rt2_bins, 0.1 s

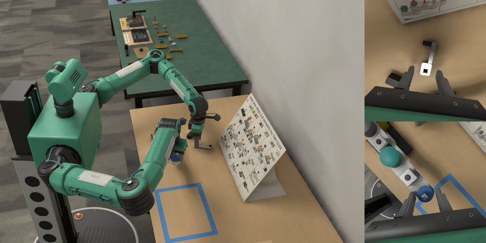R 496 -26 157, 7 28 -96, 95 -30 -1, 46. L 587 229 36, 0 0 -100, -14 -99 0, 50. Base. Camera 607 -1343 1325, -5 80 -60, 100 5 -1

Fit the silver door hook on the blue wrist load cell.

0 128 128 132 128 128 128 149 128 128 128 128 128 128 138 128 128 128
